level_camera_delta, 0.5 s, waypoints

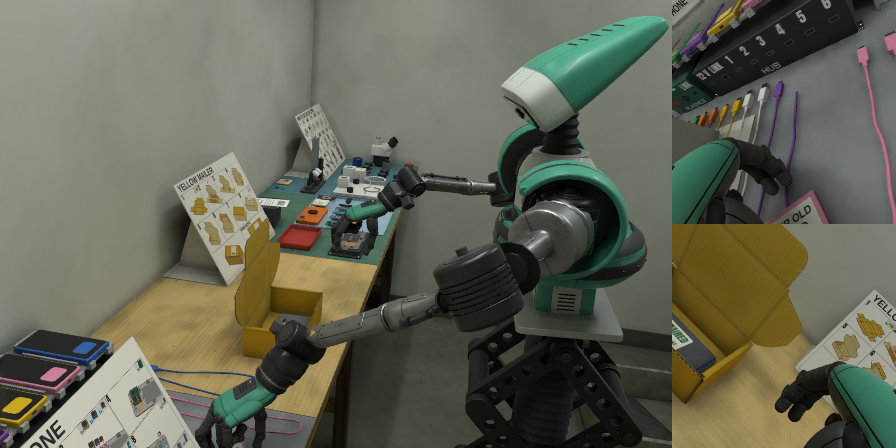R 75 585 1478, -17 99 -1, -98 -17 -5, 56, tips 15 11 124, 24 82 125, 6 82 125, -10 41 65, -22 39 59. L -132 715 878, -1 100 -1, 96 1 28, 62, tips 15 -8 124, 24 -85 125, 6 -85 125, -10 -40 66, -21 -39 60. Base. Camera 1540, 2 33 94, 100 -6 0

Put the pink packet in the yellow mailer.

R500500500t500500500i500501500m500501500r500500500l501500499 L501511500500500500493t500493500i500506500m500505500r500500499l500500500 B500500500
